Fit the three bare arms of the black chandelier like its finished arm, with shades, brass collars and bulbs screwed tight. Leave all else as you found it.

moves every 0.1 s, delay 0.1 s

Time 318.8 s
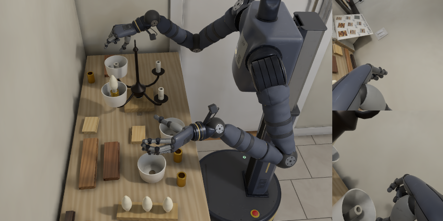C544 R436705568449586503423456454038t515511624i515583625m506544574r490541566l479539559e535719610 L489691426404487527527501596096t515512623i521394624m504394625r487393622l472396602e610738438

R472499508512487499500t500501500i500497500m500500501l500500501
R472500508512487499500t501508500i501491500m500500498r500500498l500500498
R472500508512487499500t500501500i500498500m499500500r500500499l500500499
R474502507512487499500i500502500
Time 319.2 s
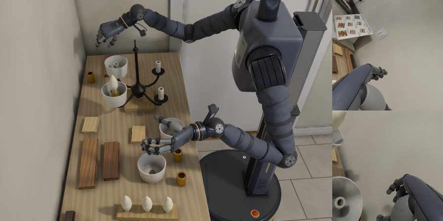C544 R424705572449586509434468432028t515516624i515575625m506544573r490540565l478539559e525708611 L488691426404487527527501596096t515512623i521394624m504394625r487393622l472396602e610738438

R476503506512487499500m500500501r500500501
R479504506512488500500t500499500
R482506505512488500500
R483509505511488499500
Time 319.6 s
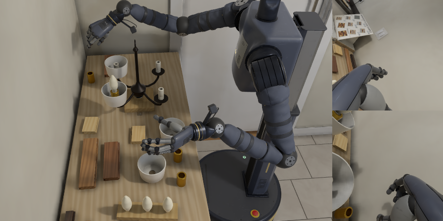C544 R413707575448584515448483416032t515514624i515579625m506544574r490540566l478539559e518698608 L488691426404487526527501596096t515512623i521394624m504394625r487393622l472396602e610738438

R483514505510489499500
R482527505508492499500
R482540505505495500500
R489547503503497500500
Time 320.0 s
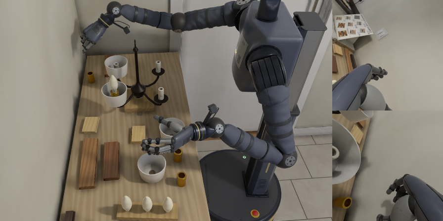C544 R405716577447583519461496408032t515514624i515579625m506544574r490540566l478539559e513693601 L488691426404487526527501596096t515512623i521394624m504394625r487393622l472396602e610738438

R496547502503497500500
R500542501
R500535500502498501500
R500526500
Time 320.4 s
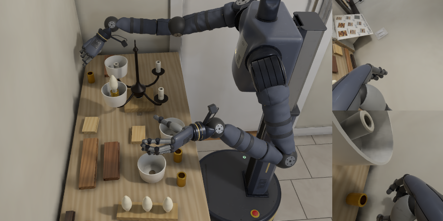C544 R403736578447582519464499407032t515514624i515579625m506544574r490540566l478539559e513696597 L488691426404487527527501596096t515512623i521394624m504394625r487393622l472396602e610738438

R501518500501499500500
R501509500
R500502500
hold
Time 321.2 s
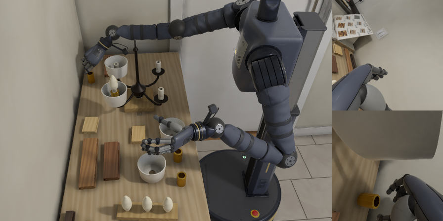C544 R403745578446582520466500406029t515516624i515577625m506544574r490540566l478539559e513697594 L488691426404487527527501596096t515512623i521394624m504394625r487393622l472396602e610738438

R501518500t500505500i500495500
R501516500t500499500i500501500
R500511500t500499500
R500506500
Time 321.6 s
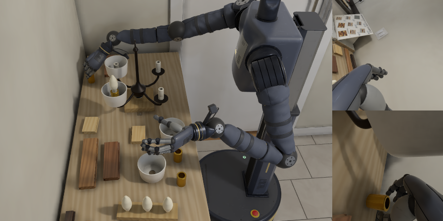C544 R404752578446582520466500406027t515518624i515576625m506544574r490540566l478539559e513697592 L488691426404487527527501596096t515512623i521394624m504394625r487393622l472396602e610738438

hold
hold
Rt500504500i500496500
Rt500505500i500495500
Rt500505500i500495500
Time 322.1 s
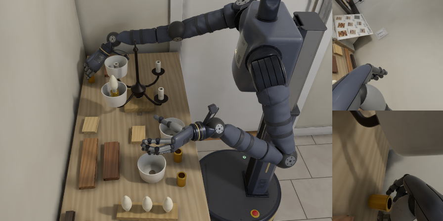C544 R404752578446582520466500406024t515520624i515573625m506544574r490540566l478539559e512697591 L488691426404487527527501596096t515512623i521394624m504394625r487393622l472396602e610738438

Rt500504500i500495500
Rt500504500i500495500
Rt500504500i500495500
Rt500504499i500496499
Rt500510497i501490497m500500497r500501498l501500498
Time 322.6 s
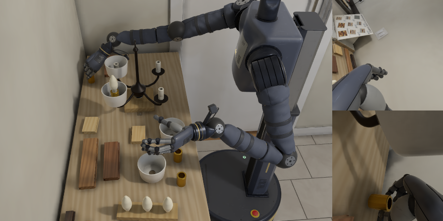C544 R404752578446582520466500406019t515523625i515570626m506544574r490540566l478539559e512697591 L488691426404487527527501596096t515512623i521394624m504394625r487393622l472396602e610738438

Rt501516496i502484496r500500497
Rt501517496i502484496m500500497l501501497
Ri502484496m500500497r500500497
Rt501517496m500500497r500500497l501500498
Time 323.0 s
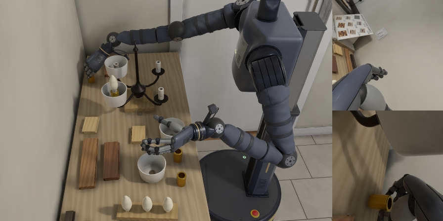C544 R404752578446582520466500406017t515524624i515568625m507544570r490540563l479540556e512697591 L488691426404487527527501596096t515512623i521394624m504394625r487393622l472396602e610738438

R500498500m500500497r500500497l500500498
R500491500t502517496m500500497r500500497l500500498
R500483501
R501472500m500500497r500501497l500501498
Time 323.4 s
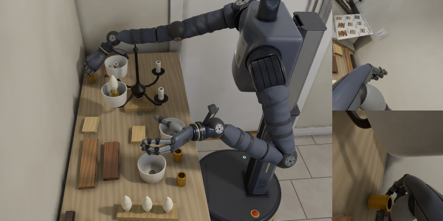C544 R403749578446582520466500406017t515524624i515568625m507544567r490540559l479540554e513698593 L488691426404487527527501596096t515512623i521394624m504394625r487393622l472396602e610738438

R502463499
R507455497m500500497l500501498
R513451495
R517450494m500501498r500501499l500501499
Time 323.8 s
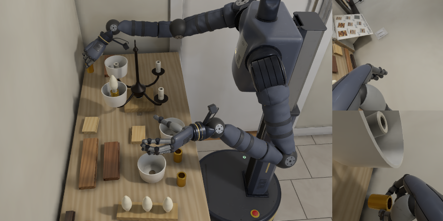C544 R406730576446582520466500406017t515524624i515568625m507544563r490541557l478541552e515698601 L488691426404487527527501596096t515512623i521394624m504394625r487393622l472396602e610738438

R521451495
R528456500e510498526
R536464506499501499500r499501499
R544475510
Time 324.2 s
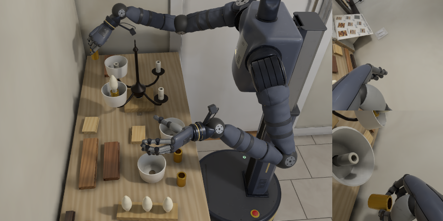C544 R419711576446582520465500406017t515524624i515568625m507545562r490542556l478542551e520699612 L488691426404487527527501596096t515512623i521394624m504394625r487393622l472396602e610738438

R547484508
R541489491
R532491471500501500500
R522495462
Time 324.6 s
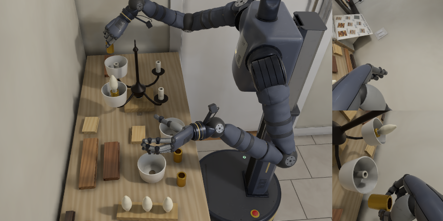C544 R437705573446581521464500407017t515524624i515568625m507545562r489542556l478542551e528703620 L489691426404487527527501596096t515512623i521394624m504394625r487393622l472396602e610738438

R513499463
R507504475500500499500
R504508486
R502507495
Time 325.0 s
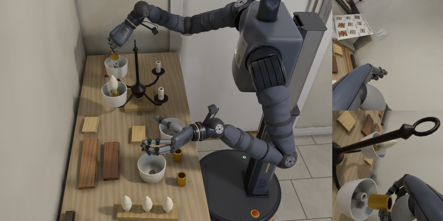C544 R441706561446582521464500407017t515524624i515568625m507545562r489542556l478542551e526705616 L488691426404487527527501596096t515512623i521394624m504394625r487393622l472396602e610738438

hold
hold
hold
R500501500
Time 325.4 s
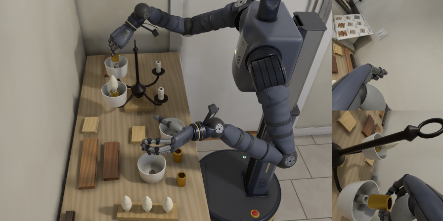C544 R441707561446582521464500407017t515524624i515568625m507545562r489542556l478542551e527706616 L488691426404487527527501596096t515512623i521394624m504394625r487393622l472396602e610738438

R500503500
R501505500
R501505499
R501505499
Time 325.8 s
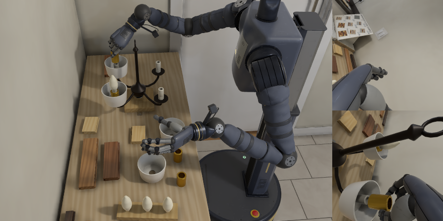C544 R441709561447582521464500407017t515524624i515568625m507545562r489542556l478542551e527706616 L488691426404487527527501596096t515512623i521394624m504394625r487393622l472396602e610738438

R500504499
R500505500
R500505500
R501505500
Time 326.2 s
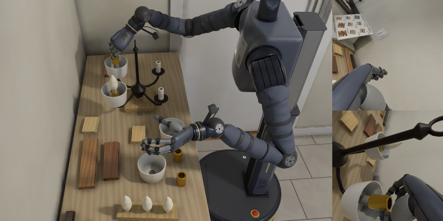C544 R441711561446582521464500407017t515524624i515568625m507545562r489542556l478542551e528707616 L488691426404487527527501596096t515512623i521394624m504394625r487393622l472396602e610738438

R501505500
R500505500
R500505500
R500505500
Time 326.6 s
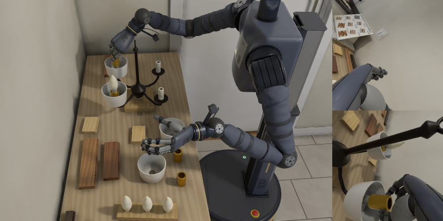C544 R441713560447582521464500407017t515524624i515568625m507545562r489542556l478542551e529709616 L488691426404487527527501596096t515512623i521394624m504394625r487393622l472396602e610738438

R500505500
R500505500
R500505500
R500505500
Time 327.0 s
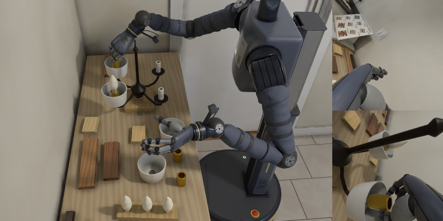C544 R441716560446582521464500407017t515524624i515568625m507545562r489542556l478542551e530710616 L488691426404487527527501596096t515512623i521394624m504394625r487393622l472396602e610738438

R500505500
R500505500
R500505500
R501505500
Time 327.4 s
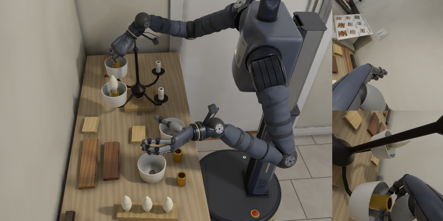C544 R441718560447582521464500407017t515524624i515568625m507545562r489542556l478542551e531711616 L488691426404487527527501596096t515512623i521394624m504394625r487393622l472396602e610738438

R501505500
R500505500
R500505500
R500505500
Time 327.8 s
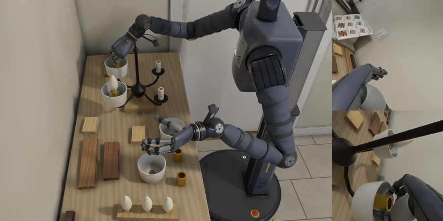C544 R441720560447582521464500407017t515524624i515568625m507545562r489542556l478542551e531711616 L488691426404487527527501596096t515512623i521394624m504394625r487393622l472396602e610738438

R500505500
R500505500
R500505500
R500505500
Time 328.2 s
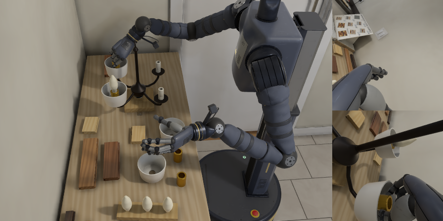C544 R441723561446582521464500407017t515524624i515568625m507545562r489542556l478542551e532712616 L488691426404487527527501596096t515512623i521394624m504394625r487393622l472396602e610738438

R500506500
R500504500
hold
hold
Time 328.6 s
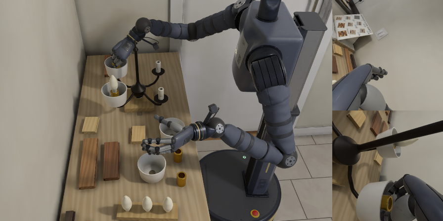C544 R441723561446582521464500407018t515524624i515568625m507545562r489542556l478542551e533713616 L489691426404487527527501596096t515512623i521394624m504394625r487393622l472396602e610738438

R499500500500500500500
hold
hold
hold
R500500500
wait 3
Rt501516496r500501500
Rt500508498i501492498
Rt500499500i500501500r500499500
Rt500498500i500502500r500499500
Rt500497500i500503500
Rt500497500i500503500
Rt500494500i500506500m500499503r500499502l500499502
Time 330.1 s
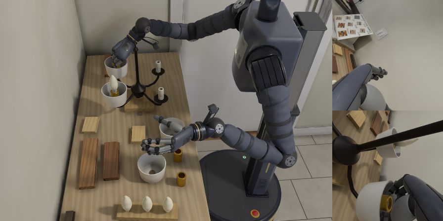C544 R441723561446582521464500407022t515521624i515571625m507545562r490542556l478542551e533713616 L488691426404487527527501596096t515512623i521394624m504394625r487393622l472396602e610738438

Rm500499506r500499504
Rt500497500m500500507l501498505
Rm500500506r500499506l500499504
Ri500501500m500500506l500500503
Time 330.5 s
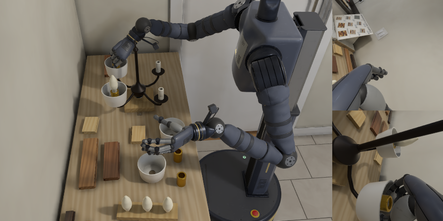C544 R441723561446582521464500407029t515516624i515576625m507544569r490541560l478540555e533713616 L488691426404487527527501596096t515512623i521394624m504394625r487393622l472396602e610738438

R500501500499500498500r500500504l500500503
R500503500499500496500r500500502l501500502
R500502500498500493500r500500502
R499500500496500491500l501500501
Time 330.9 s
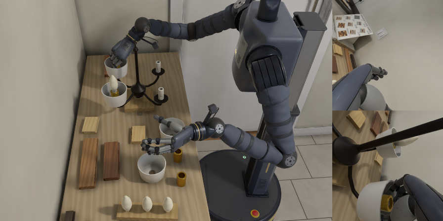C544 R441724561450584520464500407029t514516624i515577625m507544574r490540565l478540558e531712615 L488691426404487527527501596096t515512623i521394624m504394625r487393622l472396602e610738438

R498499500495500489500
R498499501495500487500l500499501
R498498501495500486500
R498499501494500485500
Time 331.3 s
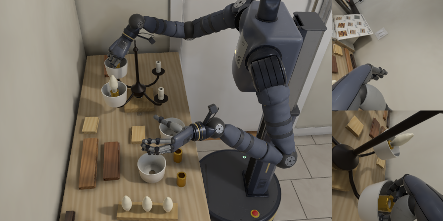C544 R441724561466593514464500407029t515516624i515577625m507544574r490540566l479539559e526708612 L488691426404487527527501596096t515512623i521394624m504394625r487393622l472396602e610738438

R498499501494500485500
R498499501494500486500
R499499501495500487500
R499499501496500489500
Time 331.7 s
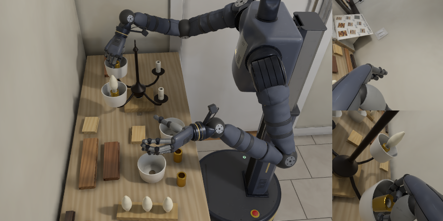C544 R441724561487599505464500407029t515516624i515577625m507544574r490540566l478539559e521703608 L488691426404487527527501596096t515512623i521394624m504394625r487393622l472396602e610738438

R499499500497500492500
R499499501497500494500
R500500500498500496500
R500500500
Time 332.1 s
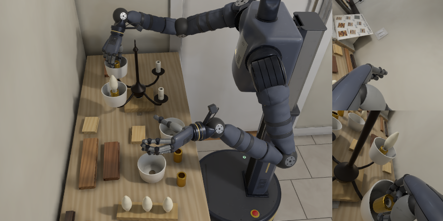C544 R441724561499600500464500407029t515516624i515577625m507544574r490540566l478539559e518700606 L488691426404487527527501596096t515512623i521394624m504394625r487393622l472396602e610738438

hold
hold
Rt500505500i500495500
hold
Rt500505500i500495500
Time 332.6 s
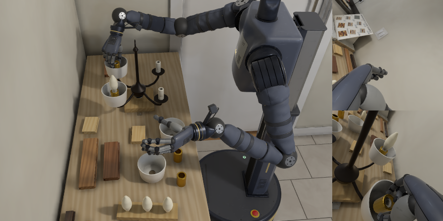C544 R441724561500600500464500407024t515520624i515574625m507544574r490540566l478539559e518700606 L488691426404487527527501596096t515512623i521394624m504394625r487393622l472396602e610738438

Rt500504500i500495500
Rt500504500i500495500
Rt500504500i500495500
Rt501500500i500499500
Rt501506499i501493499m500500499r500501499l501500499
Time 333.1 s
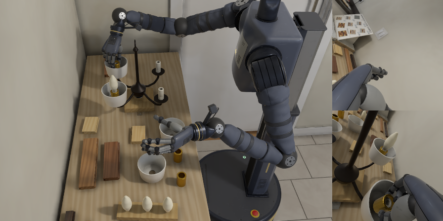C544 R441724561500600500464500407018t515524624i515570626m507544573r490540565l479539559e518700606 L488691426404487527527501596096t515512623i521394624m504394625r487393622l472396602e610738438

Rt501513497i502486497m500500497r500500497l501500497
Rt501517496i502482495
Rm500500497r500500497l501500497
Rt501518496i503482495m500500497r500500497l501501498
Rm500500497l501501498
Rm500500497r500500497l500500498
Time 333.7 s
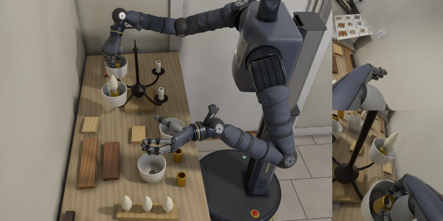C544 R441724561500600500464500407017t515525624i515569625m507544569r490540561l479540555e518700606 L488691426404487527527501596096t515512623i521394624m504394625r487393622l472396602e610738438

Rm500500497l500500498
hold
Rm500500497r500501497l500501498
hold
hold
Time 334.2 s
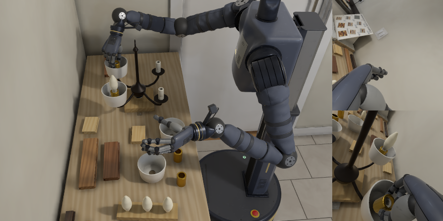C544 R441724561500600500464500407017t515525624i516569625m507544565r490540558l479540552e518700606 L488691426404487527527501596096t515512623i521394624m504394625r487393622l472396602e610738438

Rm500501498r500501499l500501499
hold
hold
Rr499502499
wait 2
Rt502515496i502485496m500500501r500499501l500500501
Rt500500499i500500499m500500502r500499502
Rt499495500i500505500m500500503r500499502l500499502
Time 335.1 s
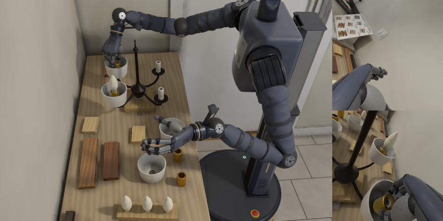C544 R441724561500600500464500407017t515525624i516569625m507545563r490542557l478542552e518700606 L488691426404487527527501596096t515512623i521394624m504394625r487393622l472396602e610738438

Rt494496500i505504500r500500502l501499502
Rt487500500i512499500m500500502r500500502
Rt483506500i517494500m500499502r500500502l501500502
Rt485509500i514492500
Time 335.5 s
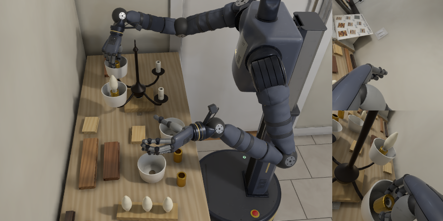C544 R441724561500600500464500407022t506521624i524572625m507545566r490542559l478541554e518700606 L488691426404487527527501596096t515512623i521394624m504394625r487393622l472396602e610738438

Rt495511500i506490499m500500502r500500501
Rt506514500i496486498r500499501l500500501
Rt513517499i490483496
Rt516512500r500500501
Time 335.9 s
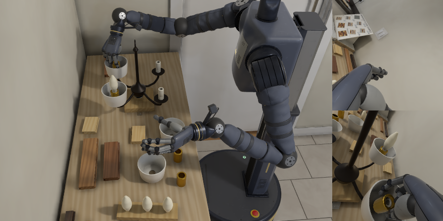C544 R441724561500600500464500407006t497532625i533560625m507545568r490541561l478541555e518700606 L488691426404487527527501596096t515512623i521394624m504394625r487393622l472396602e610738438

Rt516511500
Rt516512498i492488495m500500501
Rt516513497i491487494
Rt516515496i491487494
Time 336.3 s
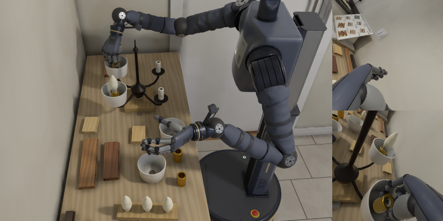C544 R441724561500600500464500407010t502529625i530562626m507545569r490541562l478541556e518700606 L488691426404487527527501596096t515512623i521394624m504394625r487393622l472396602e610738438

Rt515516495i491486494
Rt515518494i492485494r500500501l501500501
Rt514519494i493484494
Rt512520494
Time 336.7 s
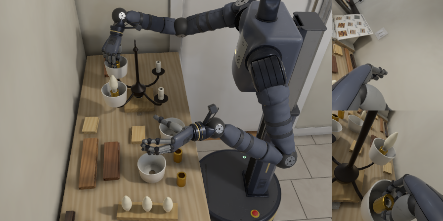C544 R441724561500600500464500407016t511525625i520567626m507545569r490541562l479541556e518700606 L488691426404487527527501596096t515512623i521394624m504394625r487393622l472396602e610738438

Rt504500499i496501500
Rt502498499i499503500
Rt500496499i499505500
Rt497497500i502503500
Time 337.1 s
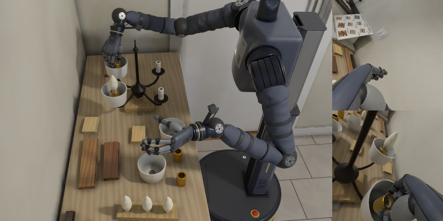C544 R441724561500600500464500407020t517523624i514571626m507545569r490541563l479541557e518700606 L488691426404487527527501596096t515512623i521394624m504394625r487393622l472396602e610738438

Rt490499500i510501500
Rt483504500i517496500
Rt482509500i518492500
R500500500t489510500i510490500
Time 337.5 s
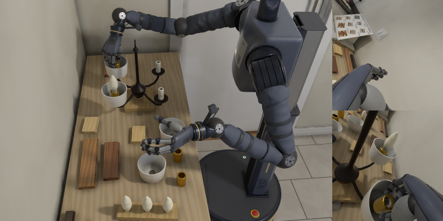C544 R441724561500600500464500407020t504522625i528571626m507545569r490541563l479541557e518700606 L488691426404487527527501596096t515512623i521394624m504394625r487393622l472396602e610738438

Rt501513500i500488498
Rt511517499i492484496
Rt514518498i490483495
Rt516512499i492488496
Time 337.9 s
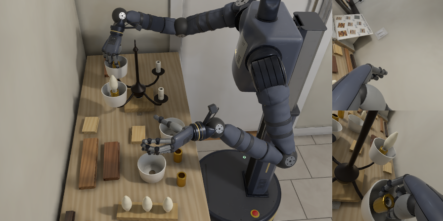C544 R441724561500600500464500407006t498532625i532560625m507545569r490541563l479541557e518700606 L488691426404487527527501596096t515512623i521394624m504394625r487393622l472396602e610738438

Ri492488496
Rt516512498i491488495
Rt516514496i491487494
Rt516516495i491487494
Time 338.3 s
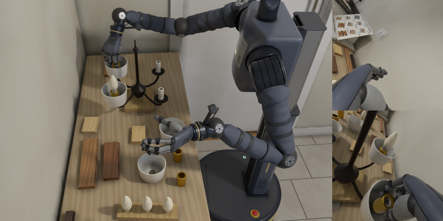C544 R441724561500600500464500407011t503528625i529563626m507545569r490541563l479541557e518700606 L488691426404487527527501596096t515512623i521394624m504394625r487393622l472396602e610738438

Rt516517495i492486494
Rt515519494i493484494
Ri495483495
Rt510521494
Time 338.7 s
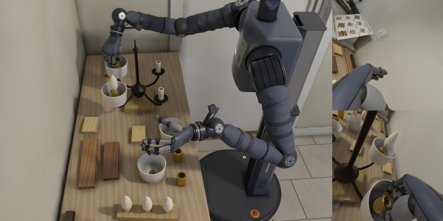C544 R441724561500600500464500407017t513524625i519568626m507545569r490541563l479541557e518700606 L488691426404487527527501596096t515512623i521394624m504394625r487393622l472396602e610738438

Rt503499499i497502500
Rt501496500i498505500
Rt499496500i500505500
Rt492498500i506502500
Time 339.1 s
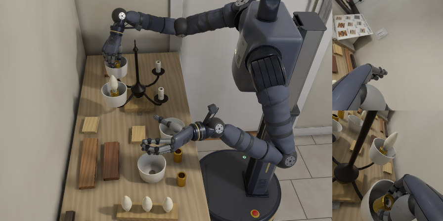C544 R441724561500600500464500407021t517522625i515572626m507545569r490541563l479541557e518700606 L488691426404487527527501596096t515512623i521394624m504394625r487393622l472396602e610738438

Rt485502500i514498500
Rt481507500i518493500
Rt485510499i513491499
Rt496512499i504489499
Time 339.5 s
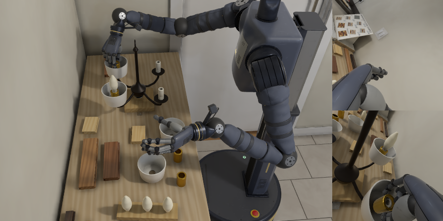C544 R441724561500600500464500407018t499524625i531569626m507545569r490541563l479541557e518700606 L488691426404487527527501596096t515512623i521394624m504394625r487393622l472396602e610738438

Rt508515499i495486497
Rt514517498i491483495
Rt516512500i492487496
Ri492488496
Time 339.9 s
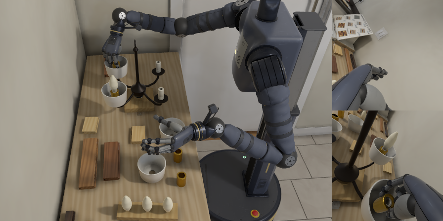C544 R441724561500600500464500407005t498533624i532560625m507545569r490541563l479541557e518700606 L488691426404487527527501596096t515512623i521394624m504394625r487393622l472396602e610738438

Rt516511498i491488495
Rt516513497i491487495
Rt517514496i491487494
Rt516516495i491486494
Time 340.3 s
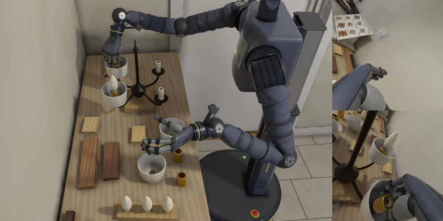C544 R441724561500600500464500407012t504527625i528564626m507545569r490541563l479541557e518700606 L488691426404487527527501596096t515512623i521394624m504394625r487393622l472396602e610738438

Rt515518494i492485494
Rt513520494i494484495
Rt511521494
Rt504500499i496501500
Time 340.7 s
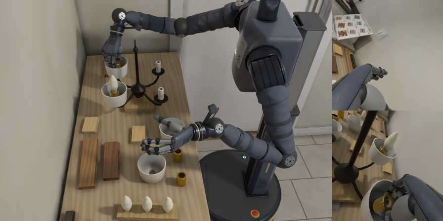C544 R441724561500600500464500407017t514524625i517568626m507545569r490541563l479541557e518700606 L488691426404487527527501596096t515512623i521394624m504394625r487393622l472396602e610738438

Rt502497499i498504500
Rt501496500i499505500
Rt496497500i503503500
Rt488500500i511500500
